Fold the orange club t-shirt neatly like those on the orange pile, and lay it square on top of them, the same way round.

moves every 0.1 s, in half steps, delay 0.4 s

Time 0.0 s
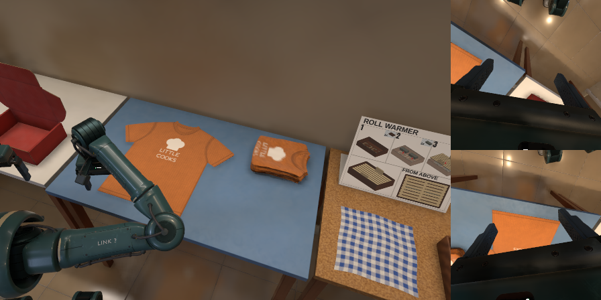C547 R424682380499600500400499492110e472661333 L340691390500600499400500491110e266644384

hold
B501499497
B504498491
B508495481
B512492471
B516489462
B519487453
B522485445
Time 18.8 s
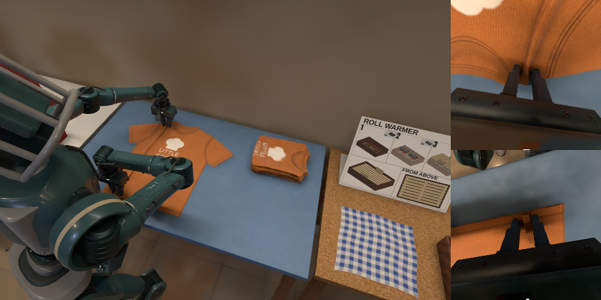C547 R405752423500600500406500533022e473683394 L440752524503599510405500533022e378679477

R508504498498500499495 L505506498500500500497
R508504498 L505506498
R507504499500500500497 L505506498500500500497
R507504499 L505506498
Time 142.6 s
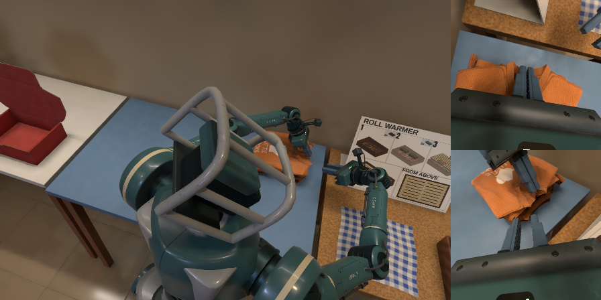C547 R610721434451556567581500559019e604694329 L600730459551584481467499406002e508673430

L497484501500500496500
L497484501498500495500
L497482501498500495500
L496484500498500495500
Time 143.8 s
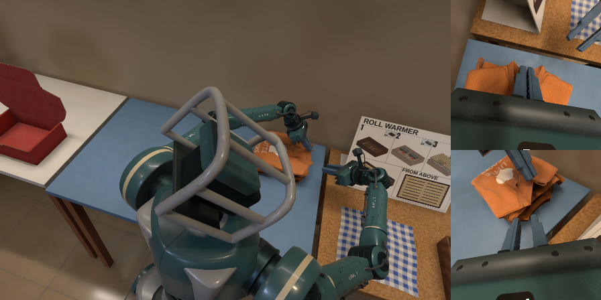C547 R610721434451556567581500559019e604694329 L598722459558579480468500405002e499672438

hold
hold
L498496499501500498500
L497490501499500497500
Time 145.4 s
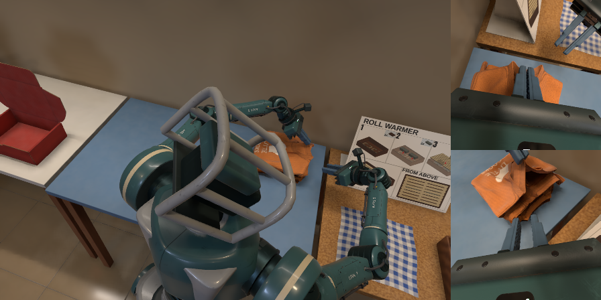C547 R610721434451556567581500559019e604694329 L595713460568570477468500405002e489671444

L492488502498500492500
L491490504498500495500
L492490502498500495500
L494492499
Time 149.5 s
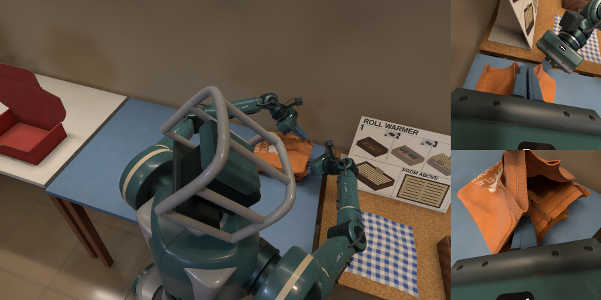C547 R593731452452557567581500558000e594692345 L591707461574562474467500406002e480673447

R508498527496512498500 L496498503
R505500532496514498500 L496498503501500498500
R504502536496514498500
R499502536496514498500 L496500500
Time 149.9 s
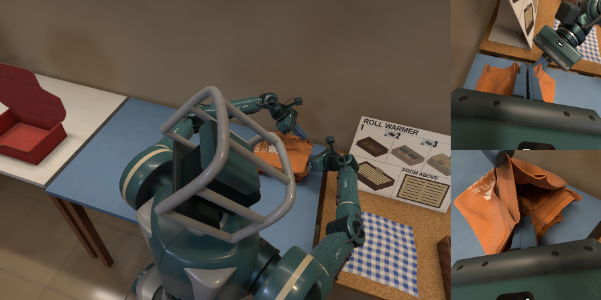C547 R595728456456558568584500554000e593689348 L590707461575561474467500406002e480673447

R493504530499512497500 L495498502498500499500
R491508525499510497500
R490512519498508499500 L497498501499500497500
R486512518500508500500
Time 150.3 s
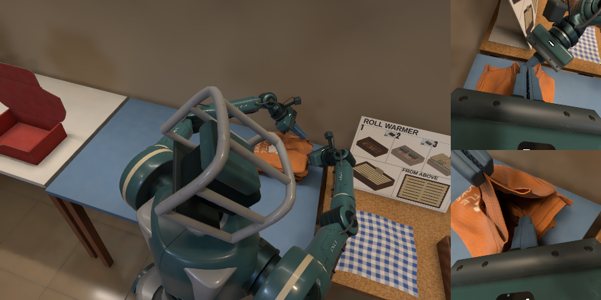C547 R596728462463560570588500547000e588685355 L590706461575561474467500406002e479673447

R489514512 L497498501
R494514506 L498496499
R495512502
R496512500 L496498503
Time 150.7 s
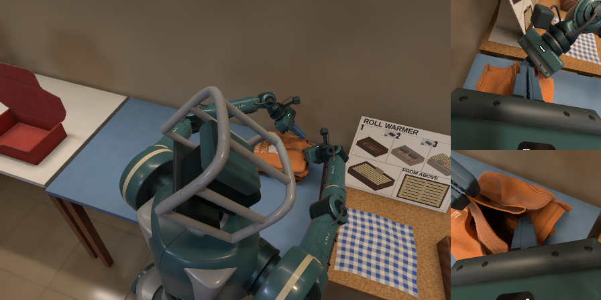C547 R594730467469562572592500540000e581682360 L589706461576560474467500406002e478674447

R497510501500502500500
R499506502e490496506
hold
hold
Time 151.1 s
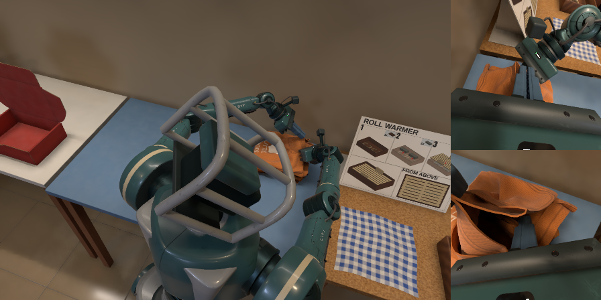C547 R592733469470561573592500538000e577682363 L588706461576559474467500406002e477674448

hold
hold
hold
hold
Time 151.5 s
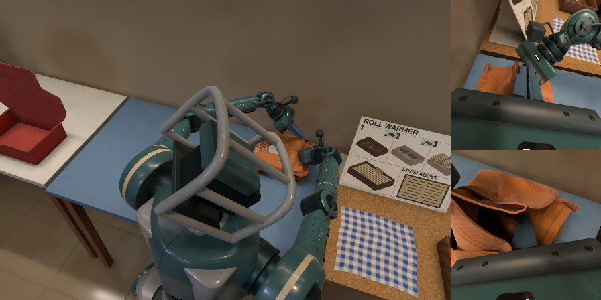C547 R592734469471561573593500537000e576682364 L588705461576559474467500406002e477674448

R497504496500498500500
R494506494500496500500
R495506493498494499500
R493504492498492499500
R491504491497492501500 L499500502499500497500
R490506488499492502500
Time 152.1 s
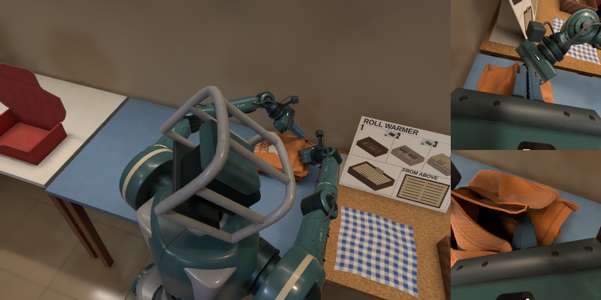C547 R592734469470561573593500538000e576682363 L588706461576559474467500406002e477674448

R489506487500490500500 L500500500
R490506485498490499500
R488506484497490501500
R488506484497490501500
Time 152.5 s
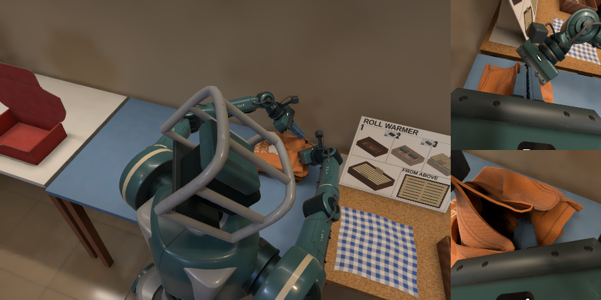C547 R591734468467561572591500542000e578683362 L588706462576559473467500406002e476674448

R488506484497490501500
R488506484498490499500
R488506484498492499500
R490506485497492501500
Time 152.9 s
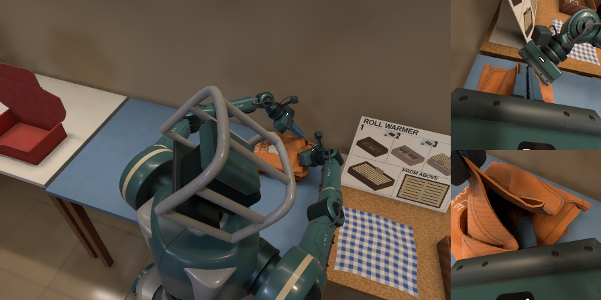C547 R589734466463561570588499547000e581685359 L588706461577558473467500406002e476674448

R489506487499492502500
R490506488499492502500
R492506489498492499500
R491506491498494499500
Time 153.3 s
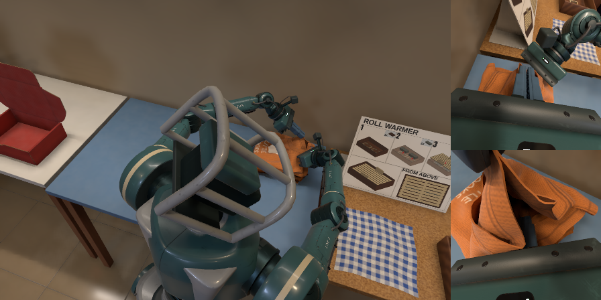C547 R587734463459561567585499553000e584687357 L588706461577558473467500406002e476674448

hold
hold
R497506496
hold
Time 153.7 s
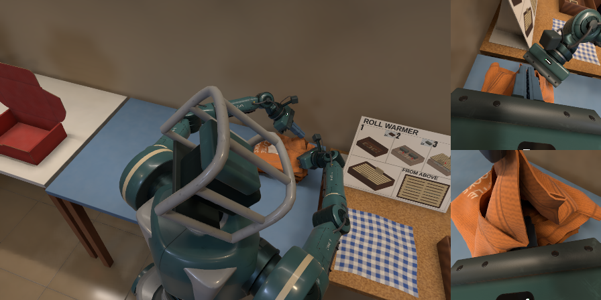C547 R585734461455561565582499557000e585688356 L588706461577558473467500406002e476674448

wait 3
R501498498
R503492499
R507486499
R510482498500502500500
R515482497502502501500
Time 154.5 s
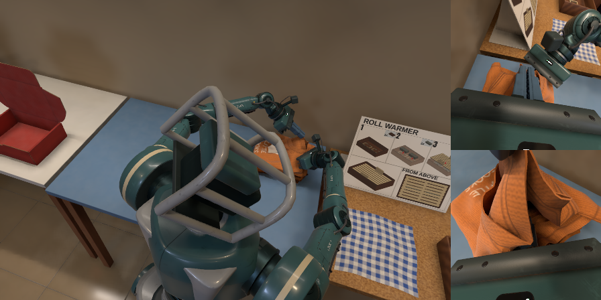C547 R585734461455561565582499558000e585689355 L588706461577558473467500406002e476674448

R521486495501502503500
R526486493503502504500
R530490491504502502500
R529494488504500502500
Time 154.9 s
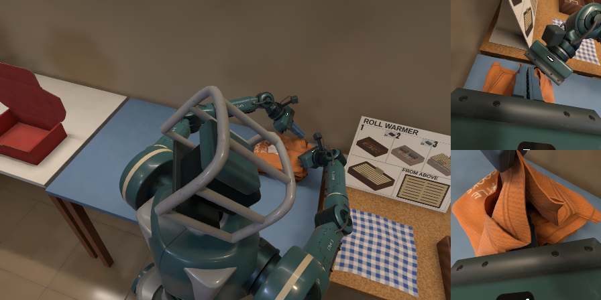C547 R586731461455561565582500557000e586688355 L588706462577558473467500406002e476674448

R526494489504498502500
R523494487505496503500
R520496484504496502500
R519498481503496504500
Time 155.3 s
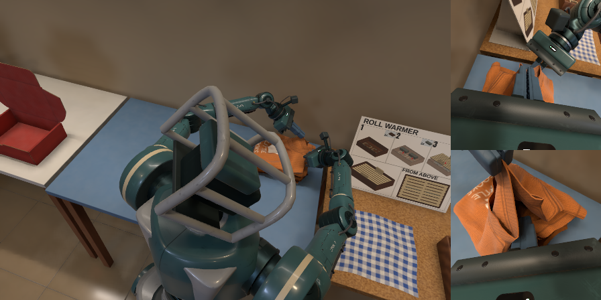C547 R591728459455559567583500556000e589687353 L588706462577558473467500406002e476674448

R517498482504496502500
R513498484504496502500
R509500487
R507500490
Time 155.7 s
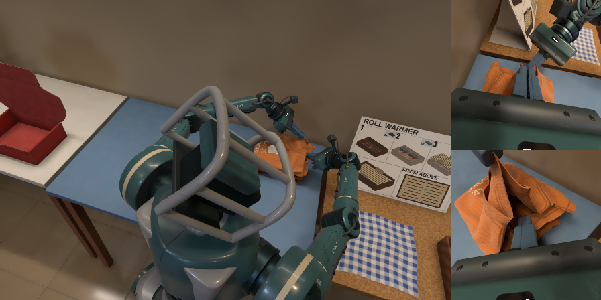C547 R596728456452557567581500558000e590686352 L588706462577558473467500406002e476674448

hold
hold
hold
hold
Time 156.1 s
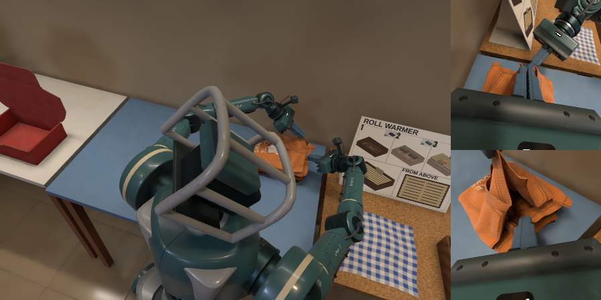C547 R599727453450555567580500560000e592687350 L588706462577558473467500406002e476674448

R500500500504500502500 L499498502
R501502498504498505500 L499496502
R502502496506498506500 L498494504
R501500498508500506500 L496494503
R502502496508500506500 L496492503499500497500
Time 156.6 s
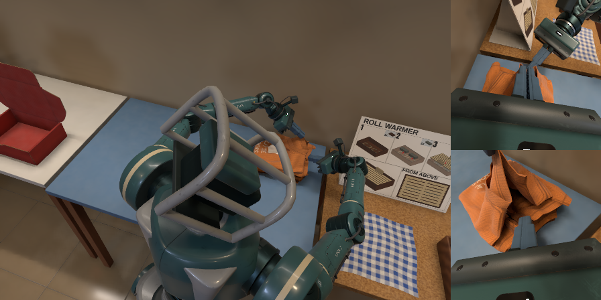C547 R600727452450555567580500560000e593687349 L588706462577558473467500406002e476674448

R502502496508500506500 L497492501
R500502496510500507500 L496492503
R500502496510498507500 L496492503499500497500
R502502496510498507500 L498492504
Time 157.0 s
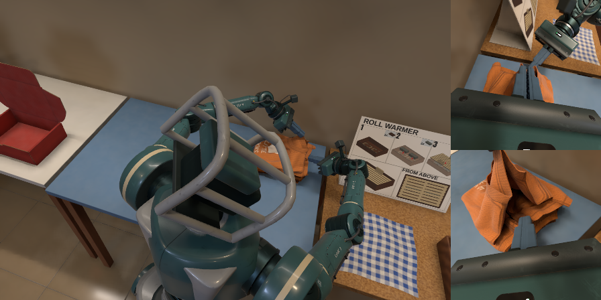C547 R600727452447550569580500561000e592688349 L587705462577558473467500406002e476674448

R499500497508498506500 L498494504
R502502496507500504500 L499494502
R502500496505500503500 L497496501
R501502498504500502500
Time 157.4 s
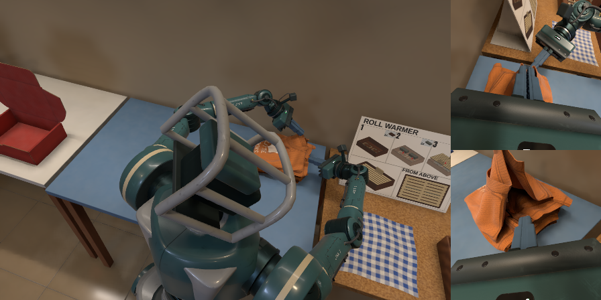C547 R600728451445542572579500561000e592690348 L587703463578557473467500406002e475674448

L499498502
hold
hold
hold
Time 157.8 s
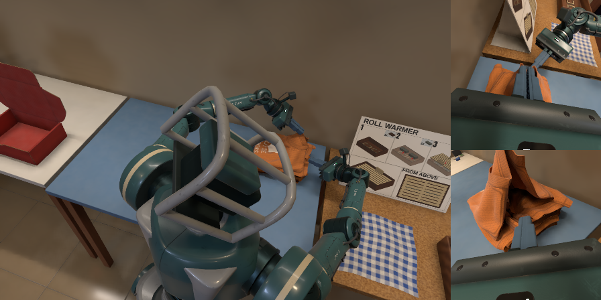C547 R600728450443537574579500561000e591691349 L586702463578556473467500406002e475673448

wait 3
L498500495
L498498492
L494498490
L494498490
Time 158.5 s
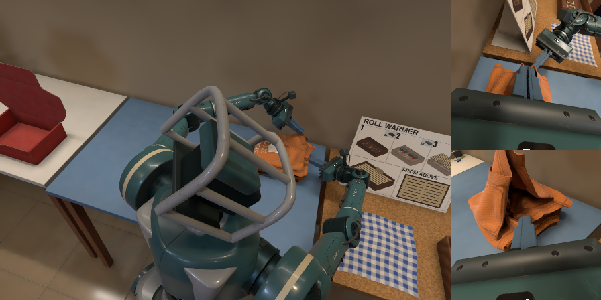C547 R600728450443536574579500562000e591691349 L586701463578556473467500406002e475673448

L493498487498500499500
L494498486
L494496486
L495498488
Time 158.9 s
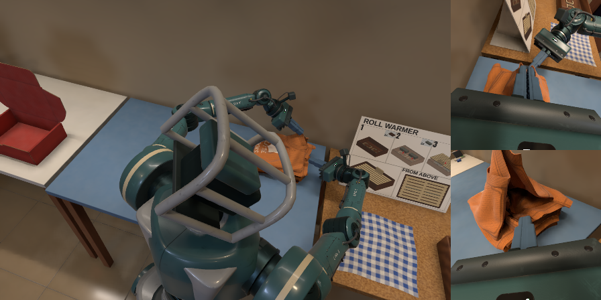C547 R600728450443536574579500562000e591691349 L585701462578557473467500405002e473673449

L496498491
L496498491
hold
hold
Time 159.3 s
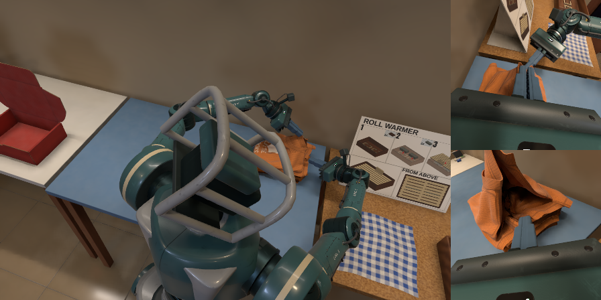C547 R600728450443536574579500562000e591691349 L584701459578556473467500405002e471673449

hold
hold
hold
hold
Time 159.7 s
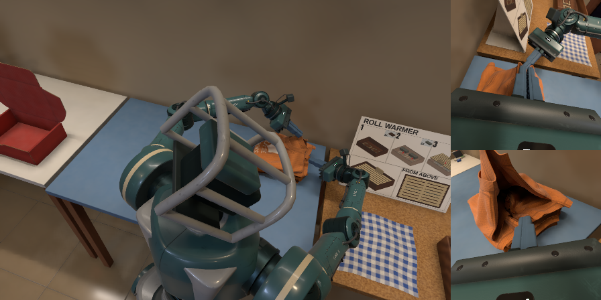C547 R600728450443536574579500562000e591691349 L583700457578556473467500405002e469673449

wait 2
R494496499498498499500
R487494500495496497500
R480494499494496494500
R478494499492494494500
R476494498492494494500
R475494500492494494500 L500500500
R475498500490494493500
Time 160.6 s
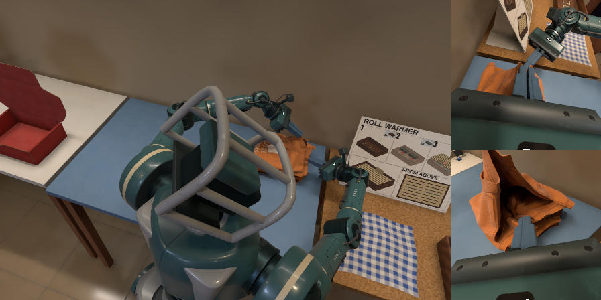C547 R599728450442538572578500563000e591691348 L584700457578556473467499406002e469673449

R474498502490494493500
R472500501491496491500
R472504501491498491500
R477504501490498493500
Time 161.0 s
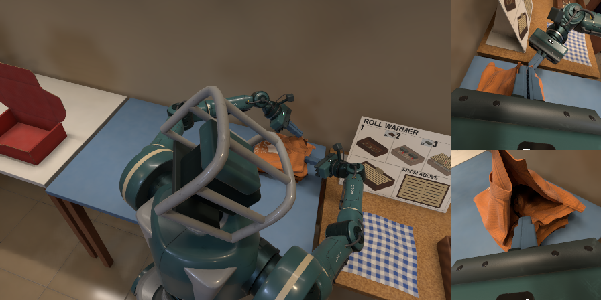C547 R594726450441544568575500566000e593692346 L584700457578556473467499406002e469673449

R484504500492498494500
R487508500494498494500 L500500500
R490514497496498495500
R490518497
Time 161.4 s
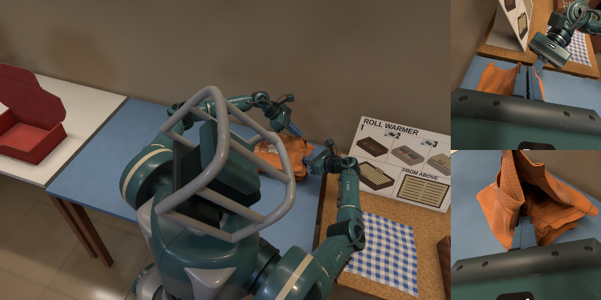C547 R588727450442553563573500568000e594691346 L584700457578556473467500406002e469673449

R495518497498498499500
R497516496
R499516497
R499516497
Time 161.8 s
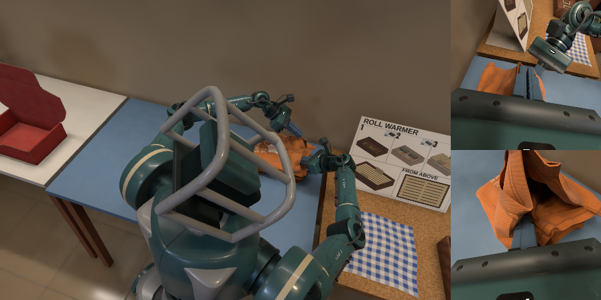C547 R585728450444558559573500569000e593691346 L584700457578556473467500405002e469673449

R501512498
R501508498
hold
hold
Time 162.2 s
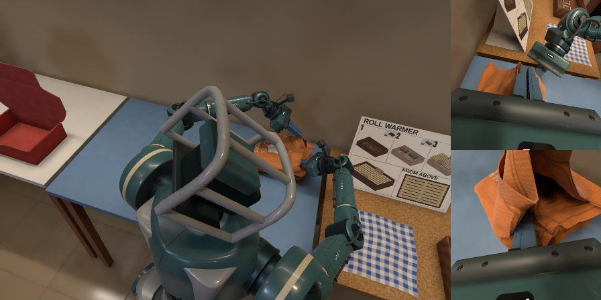C547 R585732450444558558572500570000e593692347 L584700457578556473467500406002e469673449

hold
L501500503
R502504501 L502502505
R502502505498502499500 L503502506
R502504510498504499500 L504502505
R503504511499504497500 L503500506
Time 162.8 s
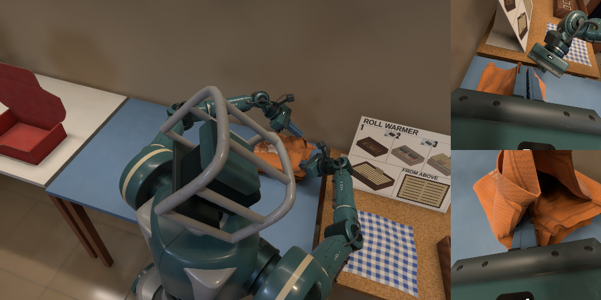C547 R585733450443558559572500570000e592693346 L584700457578556473467500405002e469673449

R503504511497506496500 L503500506
R504504514 L503500506
R504502514498506499500 L503502504
R502502513 L502502505
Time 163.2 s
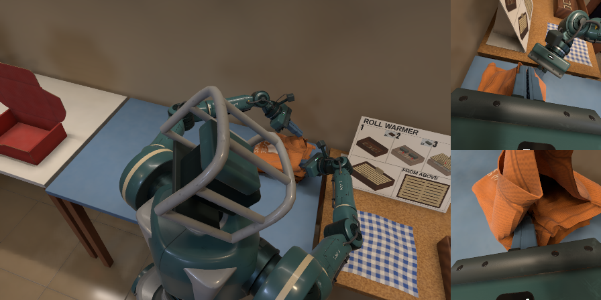C547 R585732451444558559573500569000e592692347 L584701458578556473467500406002e470673449

R502502513498504499500 L502502505
hold
R500502504500502500500
hold
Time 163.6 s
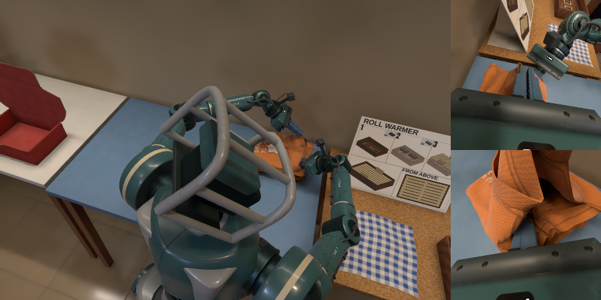C547 R585733453447560560575500566000e591691349 L585701459578556473467500406002e471673449

hold
hold
R501502507499504497500 L503500504
R502502513 L503502506
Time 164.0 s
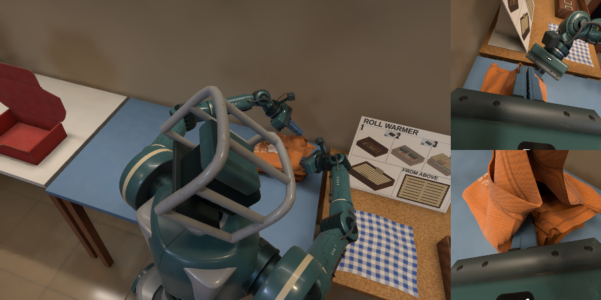C547 R585733455448560561576500565000e589690351 L585701460578556473467500406002e472673449

R503502515498506499500 L503502506
R501504514496506498500 L502502505
R501504514497506496500 L503500504
R501504514497506496500 L503500506
R501504514496506498500 L503502506
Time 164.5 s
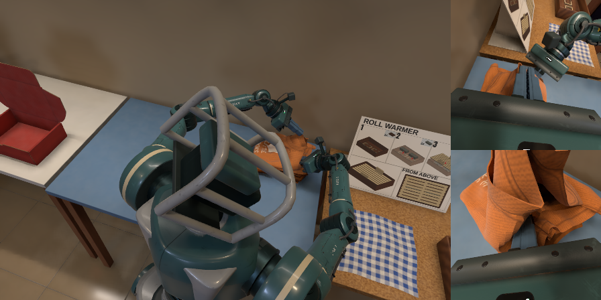C547 R586733456450561562577500563000e589690351 L585701460578556473467500406002e472673449

R501502514496506498500 L503502506
R500502513496506498500 L503502506
R501504512497506496500 L502502508
R501502512497506496500
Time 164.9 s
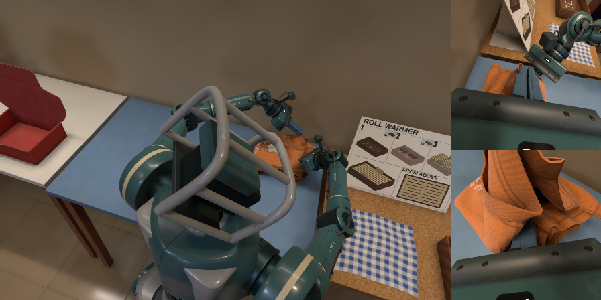C547 R586733458453563562580500560000e587688354 L585701461578556473467500406002e473673449

R501502512 L502502505
R501502512496504498500 L503502506
R500502509496506498500 L503502506
R499502506
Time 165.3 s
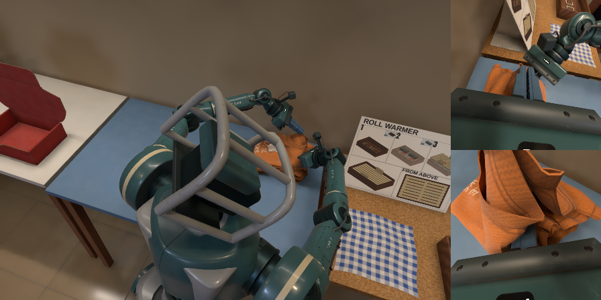C547 R586733461457565563582500557000e585686356 L586701463578556473467500406002e474673448

hold
hold
hold
R502492501
